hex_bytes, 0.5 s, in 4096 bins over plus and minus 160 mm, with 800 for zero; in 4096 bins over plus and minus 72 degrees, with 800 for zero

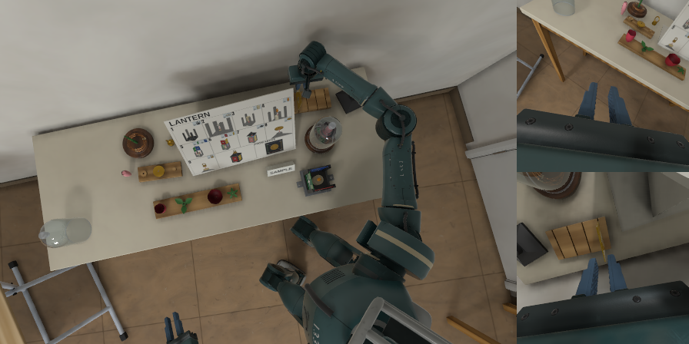R 155 1015 424, -1 100 -2, -99 -1 -16, 17. L -271 974 -358, -40 64 66, 84 -2 54, 19. Base. Camera 1922, 0 99 11, 100 0 0

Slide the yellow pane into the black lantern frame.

85580E9318167E980ED8D800800800800800800D32800800800
